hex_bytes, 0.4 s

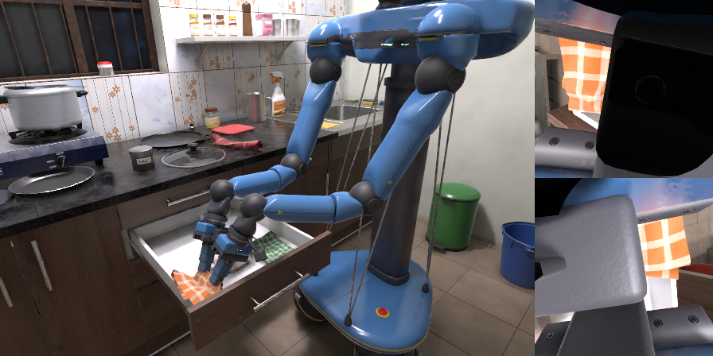R -200 566 741, -23 81 -53, -65 -54 -54, 2. L -158 567 691, -50 84 -23, 65 54 54, 3. Base. Camera 1182, -1 37 93, 100 4 0

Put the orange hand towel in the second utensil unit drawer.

7FB6DB7E3917816846FFF8059257F06E57EF7D1FB8800800800
